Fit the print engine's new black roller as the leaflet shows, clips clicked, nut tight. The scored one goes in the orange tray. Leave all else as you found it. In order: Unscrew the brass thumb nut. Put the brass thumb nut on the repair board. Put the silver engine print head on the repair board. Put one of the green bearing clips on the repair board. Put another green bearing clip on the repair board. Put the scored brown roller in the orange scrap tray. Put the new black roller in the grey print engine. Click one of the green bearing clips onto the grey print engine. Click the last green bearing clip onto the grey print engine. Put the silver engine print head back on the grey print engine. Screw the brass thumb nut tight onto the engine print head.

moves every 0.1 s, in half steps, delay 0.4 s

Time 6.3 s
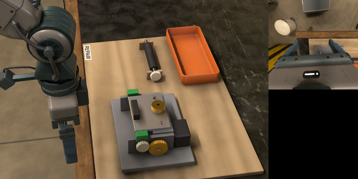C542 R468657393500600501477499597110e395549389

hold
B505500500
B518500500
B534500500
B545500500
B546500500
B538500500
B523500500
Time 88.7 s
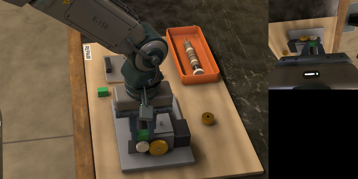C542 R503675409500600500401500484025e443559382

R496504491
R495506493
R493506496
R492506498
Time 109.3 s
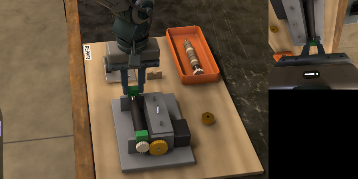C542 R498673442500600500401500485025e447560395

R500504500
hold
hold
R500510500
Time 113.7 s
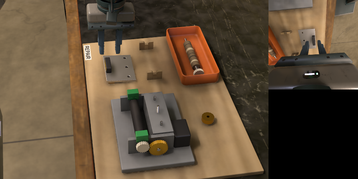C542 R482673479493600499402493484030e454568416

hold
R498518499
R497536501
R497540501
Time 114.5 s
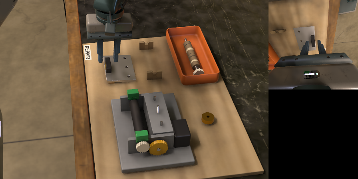C542 R480684483493600499402492484030e457572420

R500500500500500500470
hold
hold
hold
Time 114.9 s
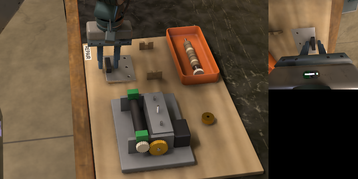C542 R480688483493600499402493484030e459573421

R500496500
R500482500
R500460500
R498432499
R500412496
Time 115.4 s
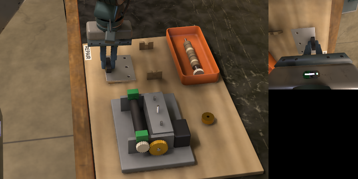C542 R480688483493600499402492484013e459573421

R505404480
R513412460
R522440433501500498500e468468444
R529470411500500496500
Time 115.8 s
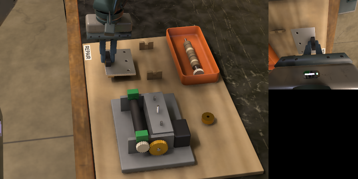C542 R480681483493600499402493484013e456570419

R532490400
R533496398499500497500
R535500399500500496500
R533500398500500496500
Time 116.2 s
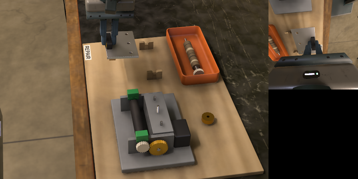C542 R482665477493600499402493484013e448562409

R532500400500500496500
R534500401
R532504404500500496500
R528508413
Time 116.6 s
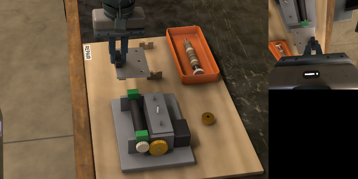C542 R490663454496600500401496484013e442558399

R518518442
R510524471
R504518493
hold
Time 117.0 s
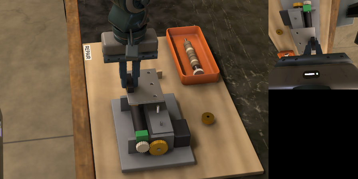C542 R496663436498600500401498484013e437555392

hold
hold
R500510500
R500520500501502498500
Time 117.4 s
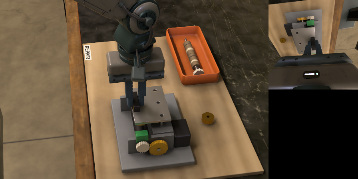C542 R499667425499600500401499484013e439556389

R500524500
R500522500
R500518500
R500514500
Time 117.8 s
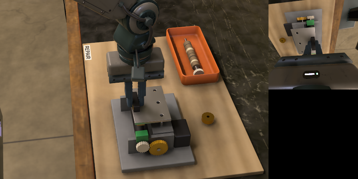C542 R499668426499600500401499484013e439556389

R500508500
hold
hold
R500500500500500500500
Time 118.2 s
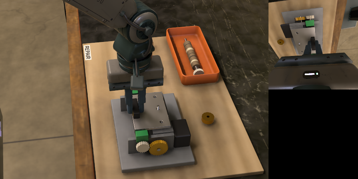C542 R499672426500600500401500485013e442558389

hold
hold
hold
hold
hold
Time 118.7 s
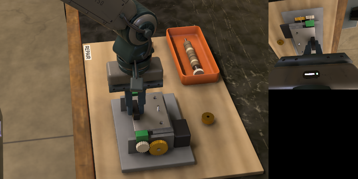C542 R499673426501600500401501485013e442558389

hold
hold
R500500500500500500517
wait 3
R500496500
R504480502499500502500
R518466504499500502512
R554470513
